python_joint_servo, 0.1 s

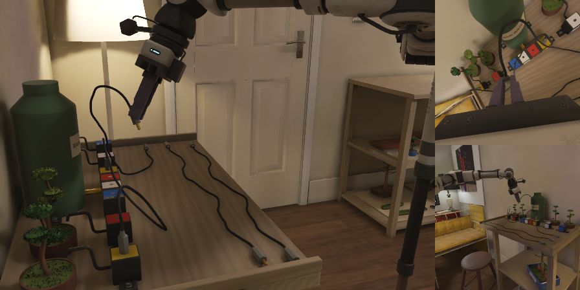R joints -67 103 91 92 -80 -74 -26, 840 234 195, 40 23 -89, -1 -97 -25, 12. Torso joints 630. Base. Camera 669 924 361, 4 -95 -31, -100 -4 0
arm.servo_j([-1.164, 1.800, 1.580, 1.614, -1.396, -1.286, -0.447])
arm.gripper.move(0.012)
torso.move(0.630)
base.move(0.000, 0.000, 0.000)

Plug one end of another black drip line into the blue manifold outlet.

arm.servo_j([-1.160, 1.743, 1.613, 1.622, -1.270, -1.169, -0.625])
arm.gripper.move(0.000)
